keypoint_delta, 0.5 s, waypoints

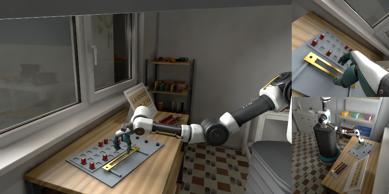R -105 480 819, 0 100 0, -82 0 57, 49, tips 15 15 124, 24 79 126, 6 79 126, -10 41 66, -21 40 59. Base. Camera 544, 0 25 97, 100 -2 0

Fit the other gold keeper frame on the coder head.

R499536501503500498496500503t500499500i500501500m500501500r500500500l500500500 B500500500
